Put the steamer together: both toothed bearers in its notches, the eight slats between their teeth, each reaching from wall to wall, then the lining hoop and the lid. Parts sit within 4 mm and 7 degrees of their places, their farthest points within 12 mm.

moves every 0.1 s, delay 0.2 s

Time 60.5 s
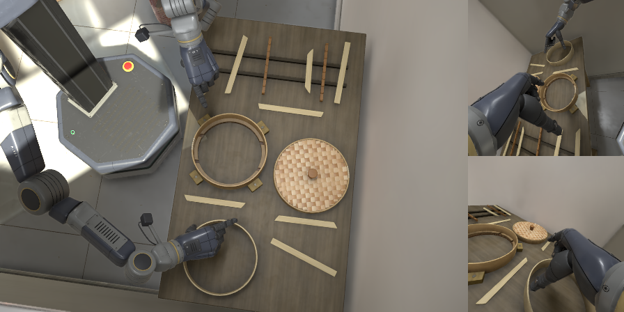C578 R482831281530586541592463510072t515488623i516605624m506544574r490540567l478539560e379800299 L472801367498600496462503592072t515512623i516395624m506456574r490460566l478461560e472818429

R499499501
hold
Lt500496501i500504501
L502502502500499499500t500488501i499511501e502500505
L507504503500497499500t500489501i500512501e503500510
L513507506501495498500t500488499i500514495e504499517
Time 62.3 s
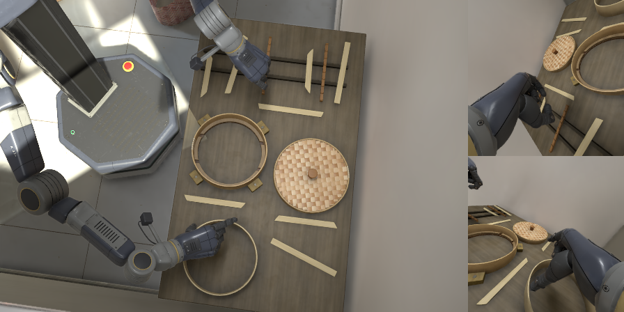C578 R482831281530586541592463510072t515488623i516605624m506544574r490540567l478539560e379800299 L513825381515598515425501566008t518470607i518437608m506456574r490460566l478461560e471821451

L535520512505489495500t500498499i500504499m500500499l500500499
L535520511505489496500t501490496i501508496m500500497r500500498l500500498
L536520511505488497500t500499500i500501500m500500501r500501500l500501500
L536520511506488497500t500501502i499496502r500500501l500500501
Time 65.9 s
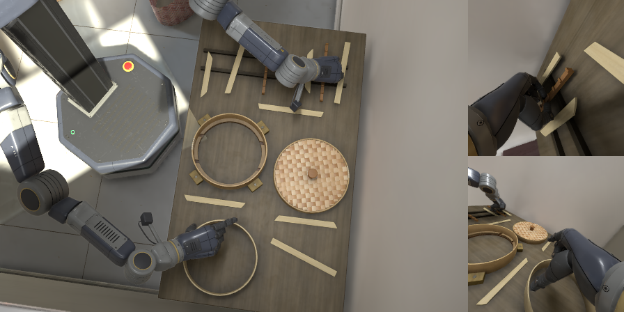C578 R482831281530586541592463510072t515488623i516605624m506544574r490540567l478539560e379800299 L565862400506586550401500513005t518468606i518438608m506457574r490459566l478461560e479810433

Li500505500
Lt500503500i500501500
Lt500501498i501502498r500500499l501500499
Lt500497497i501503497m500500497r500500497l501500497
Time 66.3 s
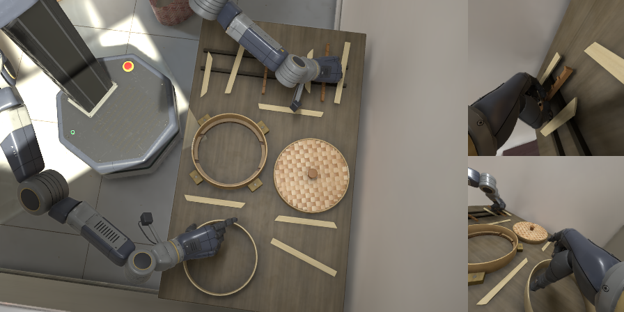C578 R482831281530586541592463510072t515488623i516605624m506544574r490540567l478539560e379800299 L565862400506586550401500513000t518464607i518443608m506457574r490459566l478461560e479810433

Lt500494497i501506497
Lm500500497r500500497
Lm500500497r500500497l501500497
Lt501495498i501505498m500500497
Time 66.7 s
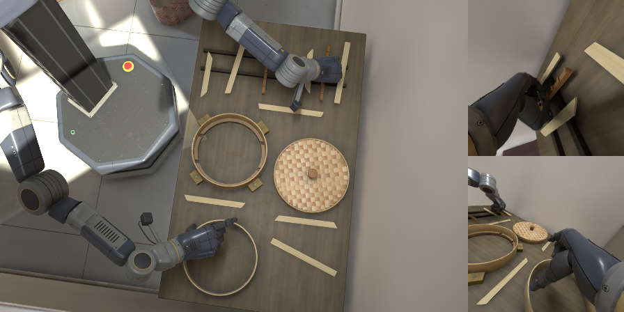C578 R482831281530586541592463510072t515488623i516605624m506544574r490540567l478539560e379800299 L565862400506586550401500513000t518464605i519445607m506457571r490460564l479461557e479810433

Lt501494498m500500497r500500497
Li501506498m500500497r500500497l500500498
Lm500500497l500500498
L498497500i500506497m500500497r500499497l500500498
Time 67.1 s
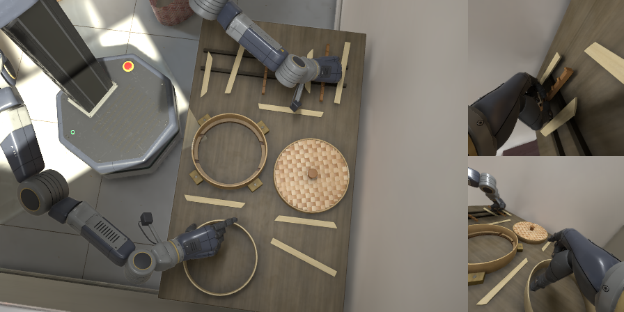C578 R482831281530586541592463510072t515488623i516605624m506544574r490540567l478539560e379800299 L565862400506586550401500513000t518464606i519445607m506457568r490460561l479461555e479810433

L496494498500502500500
L491491494500505500500m500499498l500499499
L485489489500507500500
L480487483500510500500m500499498r499499499l500499499e497507510
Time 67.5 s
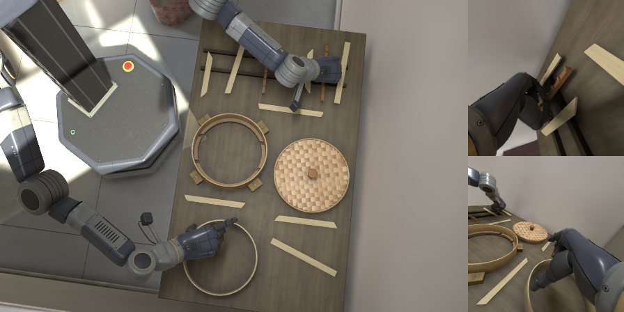C578 R482831281530586541592463510072t515488623i516605624m506544574r490540567l478539560e379800299 L564861399507586550401500516000t518464606i519445608m507456565r490459558l479461553e478811435

L475486478500514500500e497508511
L471486475500516500500
L469486472500518500500r500499499l500499499
L468486471500518500500
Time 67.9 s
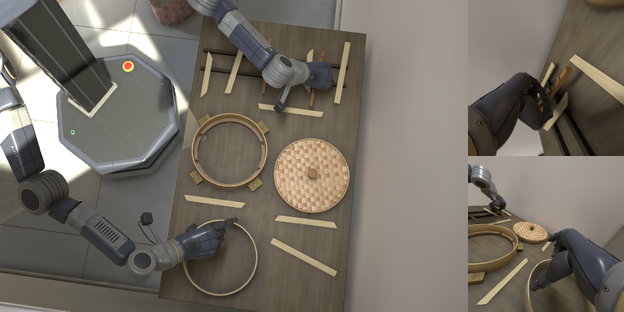C578 R482831281530586541592463510072t515488623i516605624m506544574r490540567l478539560e379801299 L554854389518586547407500536000t518464606i519445608m507455562r490458557l478459552e476816440

L468486470500518501500
L468487471500518501500
L468487471500518500500e499501500
L468489471500518500500e500499499
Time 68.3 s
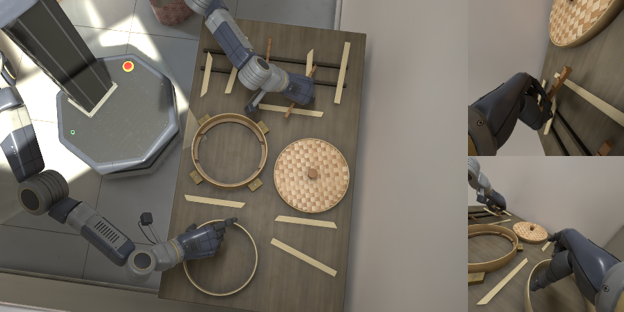C578 R482831281530586541592463510072t515488623i516605624m506544574r490540567l478539560e379801299 L540848375530586540420500561000t518464606i519445608m507455562r490458556l478458551e473819441

L469490471500519501500
L468494471500519501500
L468496470499518500500
L468499470499518500500
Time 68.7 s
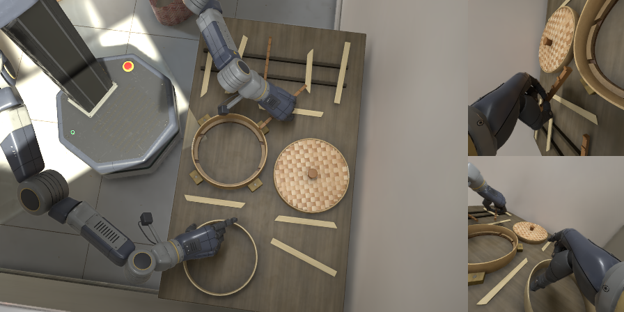C578 R482831281530586541592463510072t515488623i516605624m506544574r490540567l478539560e379800299 L529845363539586532438499578000t518464606i519445608m507455562r490458556l478458551e473820441

L468502471500518500500e500499493
L468503471500518500500e501498492
L468502470499519500500e500498491
L468502470499519501500
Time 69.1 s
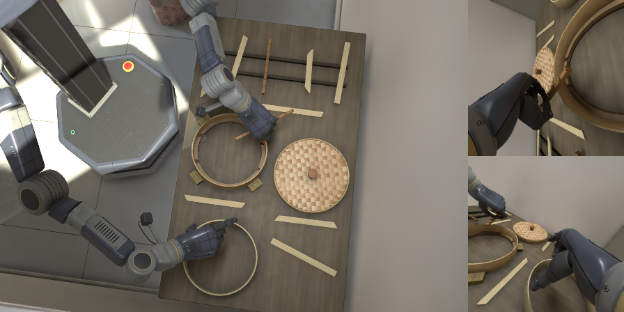C578 R482831281530586541592463510072t515488623i516605624m506544574r490540567l478539560e379801299 L514845347547586518465500594000t518464606i519445608m507455562r490458556l478458551e472820438

L468503471500518501500
L470505473500518500500
L474506476500517500500
L480506481499514500500
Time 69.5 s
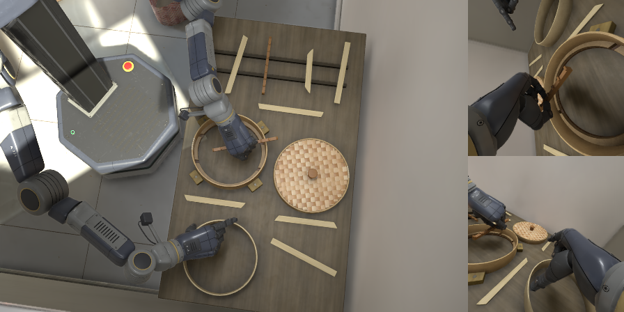C578 R482831281530586541592463510072t515488623i516605624m506544574r490540567l478539560e379800299 L501847335550587506489499599000t518464606i519445608m507455562r490458556l478458551e472819433

L484505486499512500500
L490506492500508500500
L495504497500505500500
L497502500
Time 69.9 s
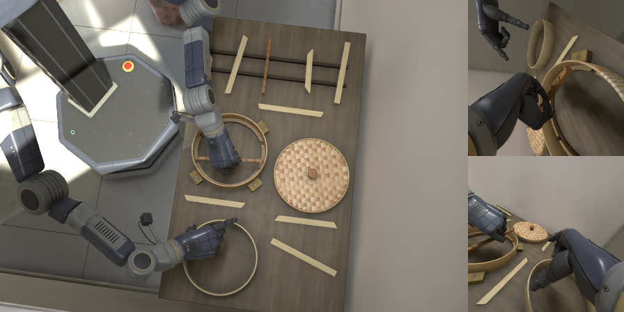C578 R482831281530586541592463510072t515488623i516605624m506544574r490540567l478539560e379800299 L493850326550587495510500600000t518464606i519445608m507455562r490458556l478458551e472819430

hold
hold
L500499501
hold
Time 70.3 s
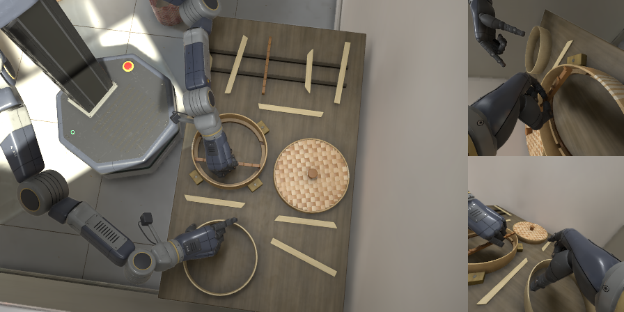C578 R482831281530586541592463510072t515488623i516605624m506544574r490540567l478539560e379800299 L493851325550586494513500599000t518464606i519445608m507455562r490458556l478458551e471819430

hold
L500500502497501500500
L499502503494501500500e499505511
L499507504493501501500
L499512504493502501500
L499516502
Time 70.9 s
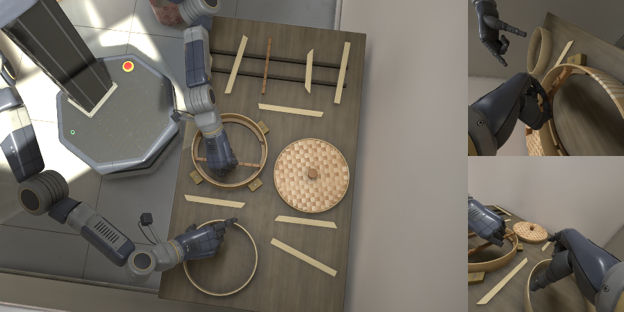C578 R481831281530586541592463510072t515488623i516605624m506544574r490540567l478539560e379801299 L492853326549586486514508599000t518464606i519445608m507455562r490458556l478458551e470821434

L499517500
L499516499
L499513500
L499510501
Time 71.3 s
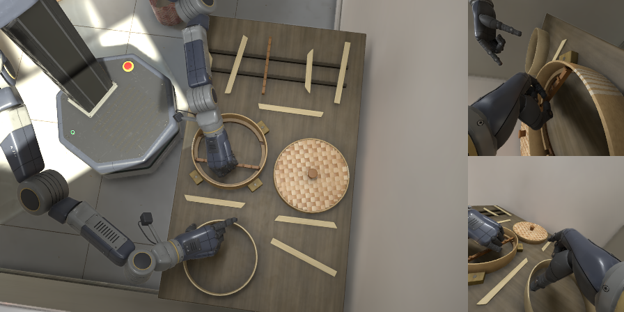C578 R482831281530586541592463510072t515488623i516605624m506544574r490540567l478539560e379800299 L492860325549586484515510598000t518464606i519445608m507455562r490458556l478458551e467825436

L500507501
L500505501
L500503501
L499501501
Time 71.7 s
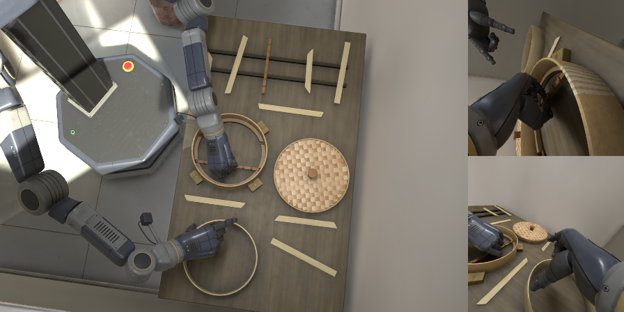C578 R482831281530586541592463510072t515488623i516605624m506544574r490540567l478539560e379800299 L492863325549586484515510598000t518464606i519445608m507455562r490458556l478458551e466826437

hold
hold
hold
Lt500497499i501503498
Lt501500500i500501500
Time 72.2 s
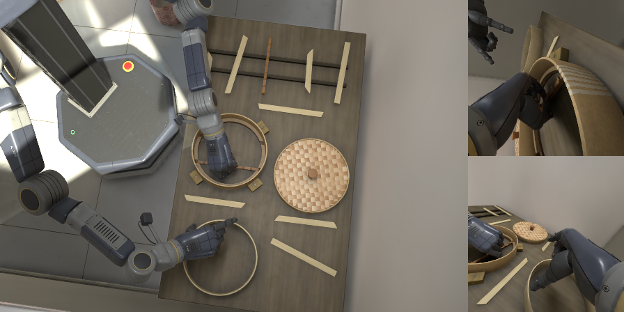C578 R482831281530586541592463510072t515488623i516605624m506544574r490540567l478539560e379800299 L492864325549586484515510598000t518464606i519445608m507455562r490458556l478458551e466826437

Lt500502500i500498500
Lt500503500i500497500
Lt500504501i500496500
Lt500503500
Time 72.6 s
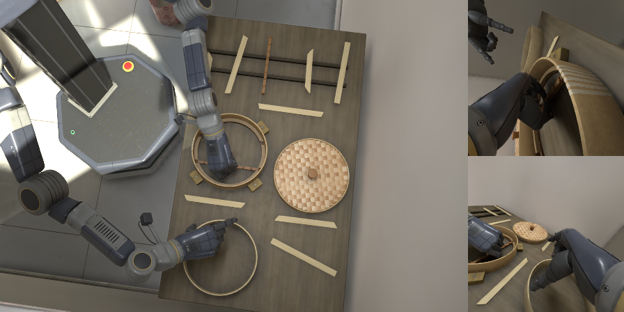C578 R482831281530586541592463510072t515488623i516605624m506544574r490540567l478539560e379800299 L492864325549586484515510598002t518466606i519444608m507455562r490458556l478458551e466826437

Lt500501500i499496500m500501505r500500503l500501504
Lm500501506r500501504l500501503
Lt499499500m500500506r500502507l501502506
Lm500500506r500501504l500500503
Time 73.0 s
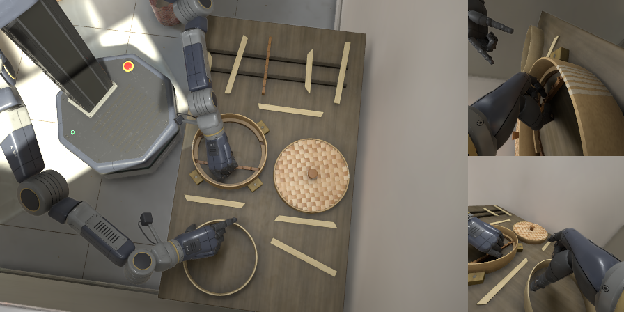C578 R482831281530586541592463510072t515488623i516605624m506544574r490540567l478539560e379800299 L492864325549586484515510598006t518468607i518439608m507456567r490458559l478459554e466826437

Lm500500506r500500504l500500503
Lm500500502r500500502l500500502
Lm500500502r500500502
L500498501m500500502r500500502
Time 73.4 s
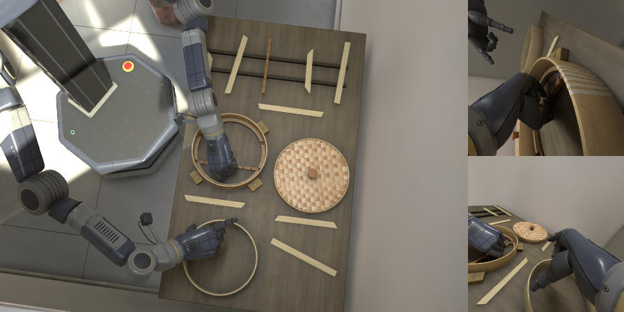C578 R482831281530586541592463510072t515488623i516605624m506544574r490540567l478539560e379800299 L492864325549586484515510598005t517468607i518438608m507456572r490459564l478460558e466826437

L500494501499499500500r500500502l501500501
L500490503499497500500r500501501
L501487506500494500500
L503484510501490500500l500501501
L505482515501487500500
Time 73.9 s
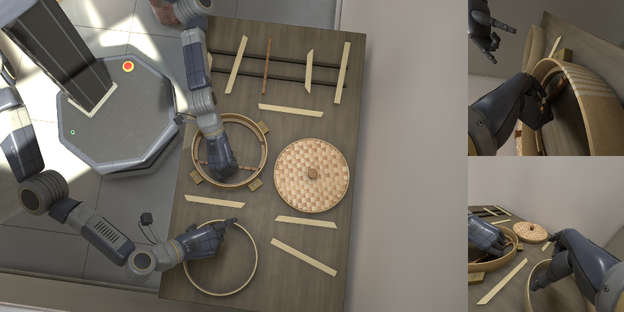C578 R482831281530586541592463510072t515488623i516605624m506544574r490540567l478539560e379800299 L492861326549586485512511599005t517468607i518438608m507457574r490460566l479460559e466826437

L507483522501485500500
L510486528501482500500
L511488532501481500500
L512490533501481500500
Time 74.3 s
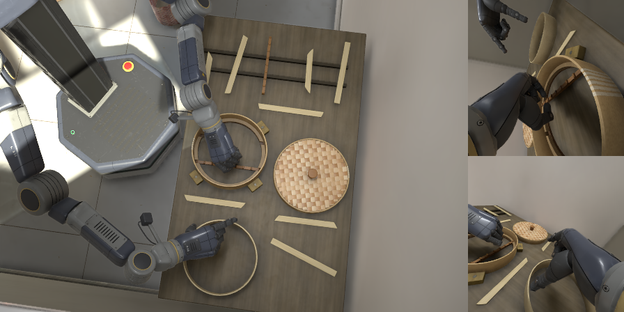C578 R481831281530586541592463510072t515488623i516605624m506544574r490540567l478539560e379800299 L495854334551586496492509599005t517468607i518438608m507457574r490460566l478461560e463829438

L512491534502481500500e497503506
L513490534502482500500e499501506
L513491534501482501500e498502505
L512492534501481501500
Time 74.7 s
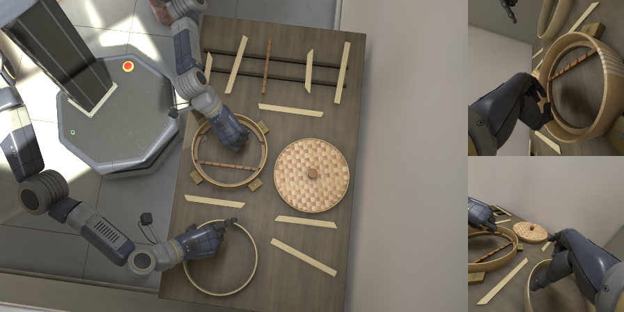C578 R481831281530586541592463510072t515488623i516605624m506544574r490540567l478539560e379800299 L501849349550586512464508593005t517468607i518438608m507457574r490460566l478461560e460831442

L512494534502481501500
L513496534502481501500
L513500534501481501500
L513503534501482501500
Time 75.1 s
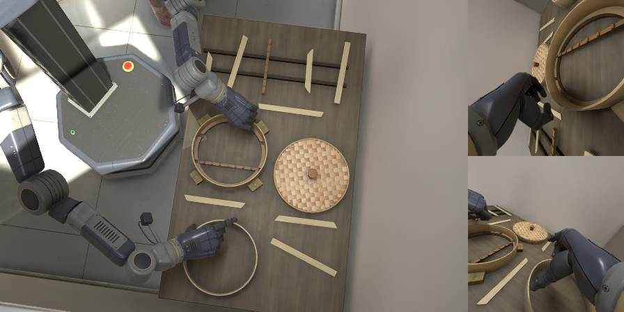C578 R482831281530586541592463510072t515488623i516605624m506544574r490540567l478539560e379800299 L507846367541587529436505577005t517468607i518438608m507457574r490460566l478461560e458833444

L514505534501482501500
L513507534501481501500e498501506
L513508535501481501500e499501506
L514508535501482501500e498501505
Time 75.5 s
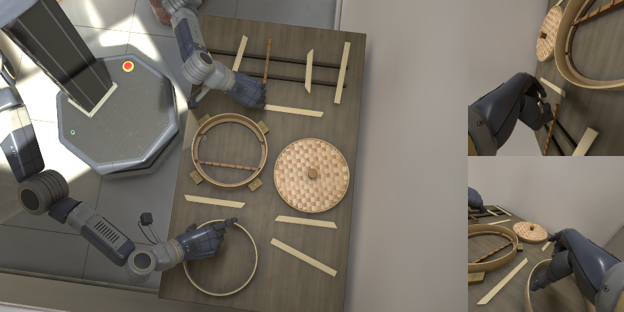C578 R482831281530586541592463510072t515488623i516605624m506544574r490540567l478539560e379800299 L512848380531587538419504559005t517468607i518438608m507457574r490460566l478461560e456834446

L514508535501482501500e498501504
L513507533501482501500e499500503
L511506530501484501500e500500503
L509505525500487500500e501499502
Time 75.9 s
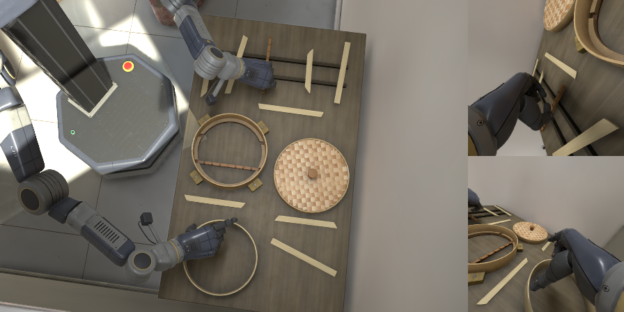C578 R482831281530586541592463510072t515488623i516605624m506544574r490540567l478539560e379800299 L517852396518587546406501534005t517468607i518438608m507457574r490460566l478461560e455835449

L507504519500490500500
L505502513500493500500
L502500507
L500500503500499500500
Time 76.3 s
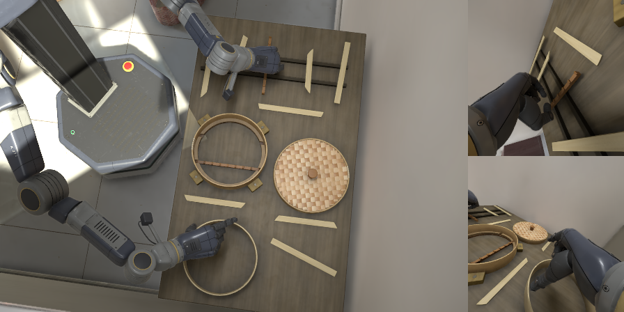C578 R482831281530586541592463510072t515488623i516605624m506544574r490540567l478539560e379800299 L521854405508587549401501516005t517468607i518438608m507457574r490460566l478461560e455835450

hold
hold
hold
L499502500501500500500
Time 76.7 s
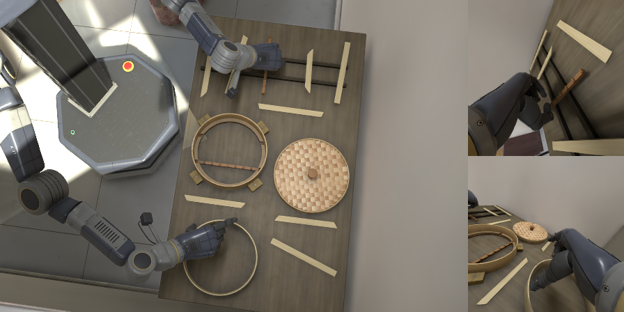C578 R482831281530586541592463510072t515488623i516605624m506544574r490540567l478539560e379800299 L521855407507587549401500514005t517468607i518438608m507457574r490460566l478461560e454835450

L499505500
L499509500
L499512500
L499512500
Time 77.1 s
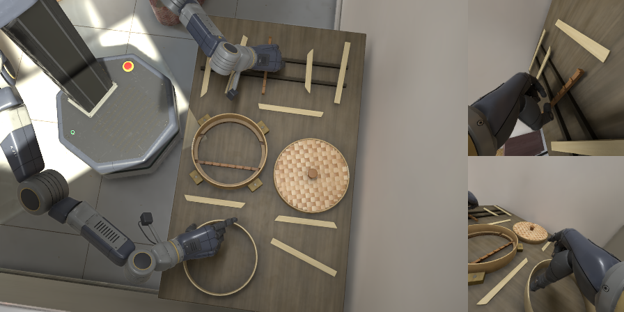C578 R482831281530586541592463510072t515488623i516605624m506544574r490540567l478539560e379800299 L521857406507587550401500513005t517468607i518438608m507457574r490460566l478461560e454836450

L500510501
L500507501
L499504501
hold
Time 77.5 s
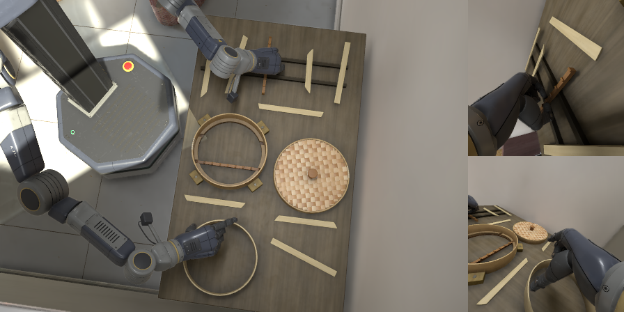C578 R482831281530586541592463510072t515488623i516605624m506544574r490540567l478539560e379800299 L521862406507587550401500514005t517468607i518438608m507457574r490460566l478461560e452837450

hold
Lt500496500i500505500
Lt500495500
Li501505500
Li501506500
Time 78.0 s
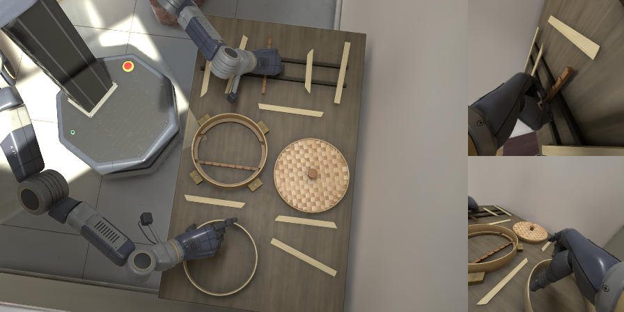C578 R482831281530586541592463510072t515488623i516605624m506544574r490540567l478539560e379800299 L521862406507587550401500514001t517465607i518442608m507457574r490460566l478461560e452837450

Lt500503499i500501499
Lt500501498i500502498m500500499l500500499
Lt501497497i501504497m500500497r500500497l501500498
Lt501495497i501505497l501499497
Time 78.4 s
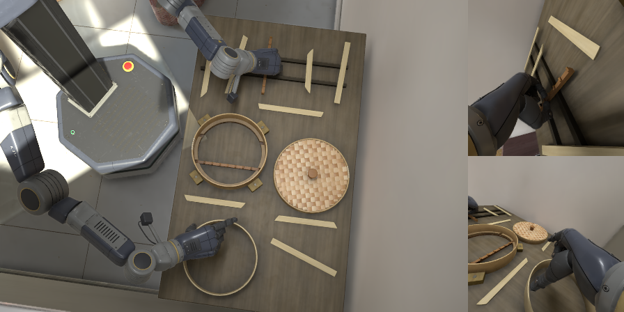C578 R482831281530586541592463510072t515488623i516605624m506544574r490540567l478539560e379800299 L521862406507587550401500514000t517466606i519444608m507457574r490460566l478461560e452837450

Lm500500497r500500497
Lt501495498i501506497m500500497r500500497l501499497
Lm500500497r500500497
Lm500500497r500500497l500500498
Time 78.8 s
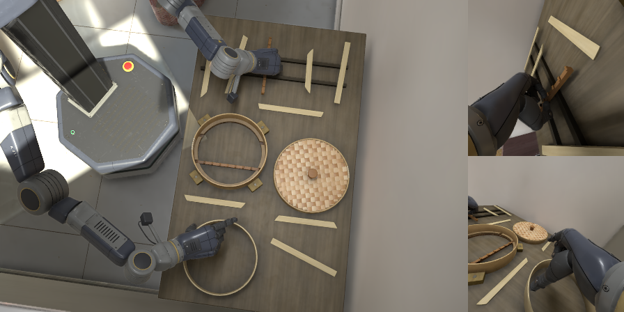C578 R482831281530586541592463510072t515488623i516605624m506544574r490540567l478539560e379800299 L521862406507587550401500514000t518465605i519445607m507456571r490460563l479460557e452837450

Lt500494498m500500497r500500497l500500498
hold
L500497500501501500500m500500497r500499497l500499498
L499493500501502500500
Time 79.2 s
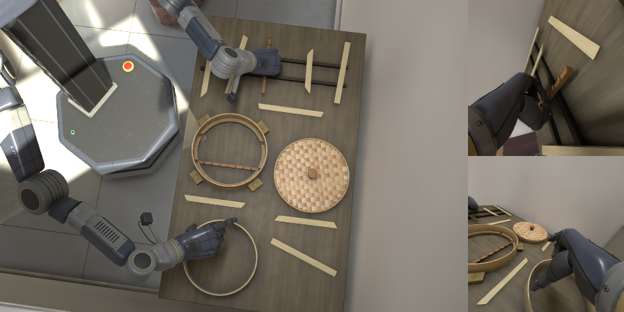C578 R482831281530586541592463510072t515488623i516605624m506544574r490540567l478539560e379800299 L521862406507587550401500514000t518465606i519445607m507456567r490460559l479460554e452837450

L499487501500504500500m500500497l500499498
L498482501500507500500
L497479497500511500500m500499498r499499499l500499499
L495478493500514501500
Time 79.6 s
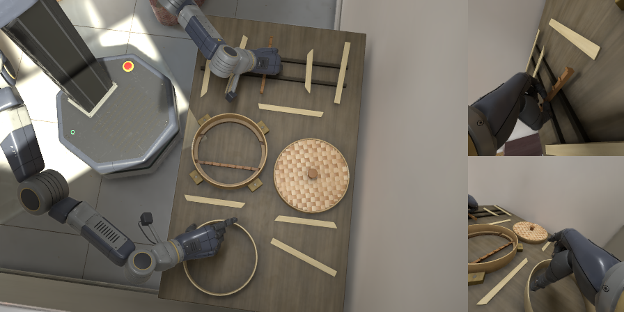C578 R482831281530586541592463510072t515488623i516605624m506544574r490540567l478539560e379800299 L521858406509586550402500518000t517464606i519445608m507456564r490459557l478459552e452836451

L493480488500516501500
L490484483500518500500r500498499e503498504
L488488478500519500500e503498503
L487492475499518500500e503499500
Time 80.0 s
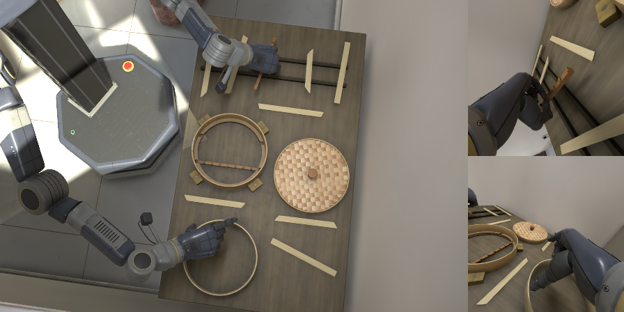C578 R482831281530586541592463510072t515488623i516605624m506544574r490540567l478539560e379800299 L519849402519586547408499540000t517464606i519445608m507455563r490458556l478458551e453836452

L486494473499518500500
L485494473500519500500
L485494472500519500500
L486495472500518500500
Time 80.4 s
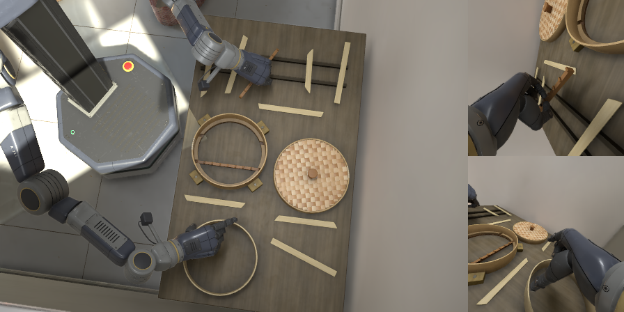C578 R482831281530586541592463510072t515488623i516605624m506544574r490540567l478539560e379800299 L513846388533586538426500567000t517464606i519445608m507455563r490457556l478458551e454836452

L486496473500518500500
L486498473499518501500
L486500473499518501500e507495499
L486501473500519500500
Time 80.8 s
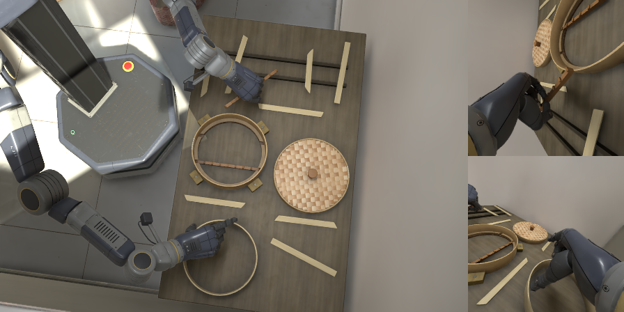C578 R482831281530586541592463510072t515488623i516605624m506544574r490540567l478539560e379800299 L508844377542586529444499583000t517464606i519445608m507455563r490457556l478458551e456834450

L486502473500519500500
L487503473499518500500
L487504473499518500500
L486504474500518500500
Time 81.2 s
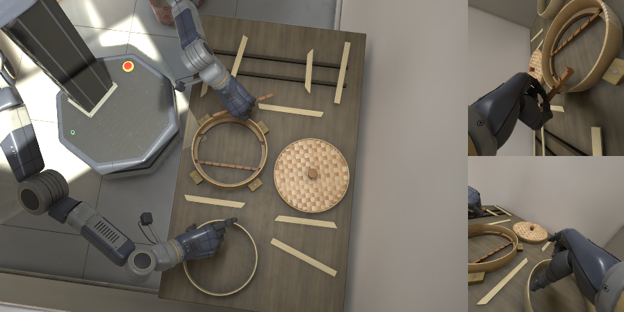C578 R482831281530586541592463510072t515488623i516605624m506544574r490540567l478539560e379800299 L503845364548586516470499595000t517464606i519445608m507455563r490457556l478458551e459832449

L487505475499518500500
L489506478499517501500
L491506483500515501500
L493506487500512500500
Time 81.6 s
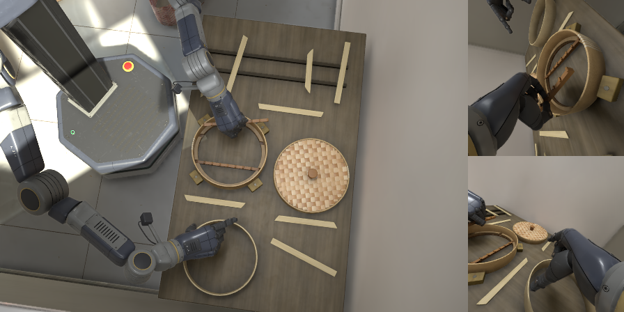C578 R482831281530586541592463510072t515488623i516605624m506544574r490540567l478539560e379800299 L497848350550587501500499600000t517464606i519445608m507455563r490457556l478458551e462830447

L496506493499508500500
L498505497499505500500
hold
hold
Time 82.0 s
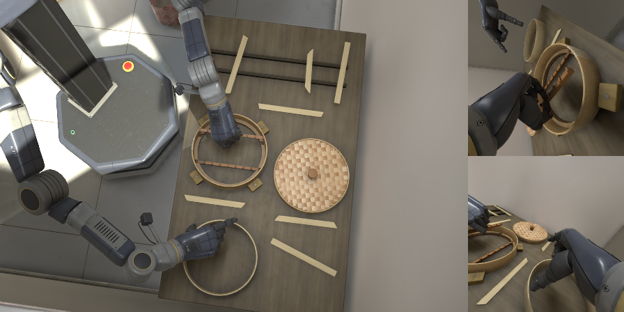C578 R482831281530586541592463510072t515488623i516605624m506544574r490540567l478539560e379800299 L495850346549587494512499599000t517464606i519445608m507455563r490457556l478458551e463829446

hold
hold
L499500500497500500500e499501503
L499501500494499500500e494505507
L499504500491498500500
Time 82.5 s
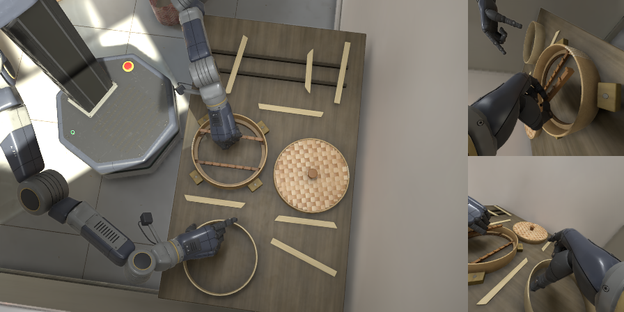C578 R482831281530586541592463510072t515488623i516605624m506544574r490540567l478539560e379800299 L495851345549587493513500599000t517464606i519445608m507455563r490457556l478458551e463830447

L499509500490498500500
L499515501493499500500
L500518502
L500516502
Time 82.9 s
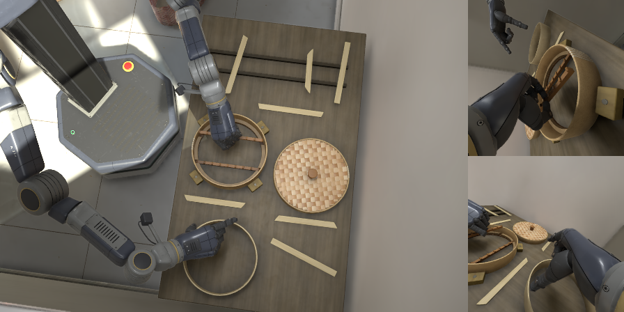C578 R482831281530586541592463510072t515488623i516605624m506544574r490540567l478539560e379800299 L495854345550585483511513599000t517464606i519445608m507455563r490457556l478458551e455835451

L500514502
L500511502
L499509502
L499506501
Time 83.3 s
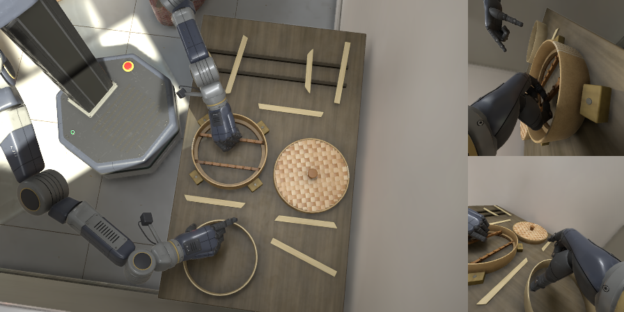C578 R482831281530586541592463510072t515488623i516605624m506544574r490540567l478539560e379800299 L495861345550585483511514598000t517464606i519445608m507455563r490457556l478458551e452836452

L500503501
L500501501
hold
hold
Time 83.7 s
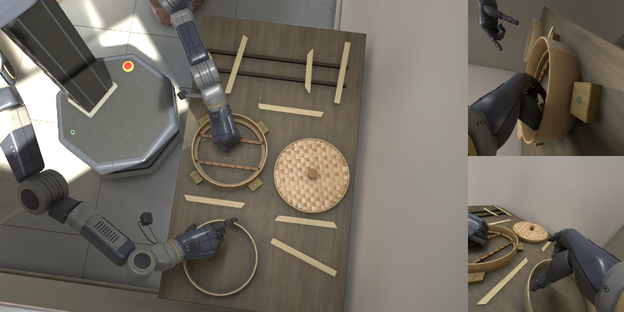C578 R482831281530586541592463510072t515488623i516605624m506544574r490540567l478539560e379800299 L495863345550585483511514598000t517464606i519445608m507455563r490457556l478458551e451837452

hold
Lt501497499i501503498
Lt501500500i500501500
Lt500502500i500498500
Lt499503500i499497500
Lt500504501i500496500
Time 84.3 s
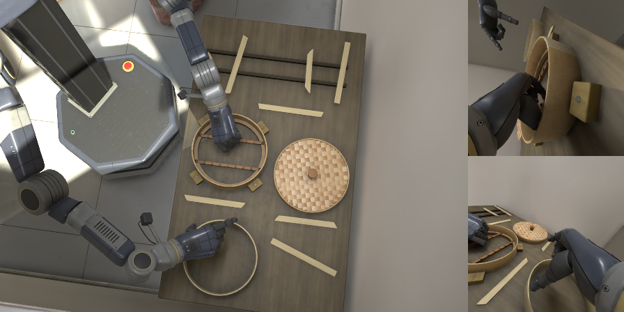C578 R482831281530586541592463510072t515488623i516605624m506544574r490540567l478539560e379800299 L495864345550585483511514598000t518465606i519445608m507455563r490457556l478458551e451837452

Lt500503500i500496500m500500501
Lt501500500i499496500m500501505r500501502l500500503
Lt500499500i499497500m500501506r500502506l500501504
Lm500500506r500502504l501503505
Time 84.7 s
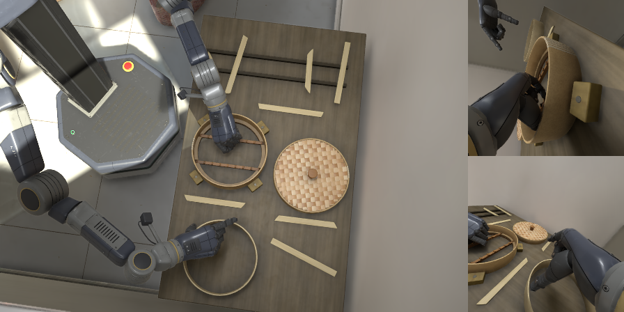C578 R482831281530586541592463510072t515488623i516605624m506544574r490540567l478539560e379800299 L495864345550585483511514598006t517469606i519441608m507455563r490457556l478458551e451837452

Lm499500506r500501506l501502505
Lm499500505r500501505l500500503
Lm500500502l500500502
Lm500500502r500500502l500500502
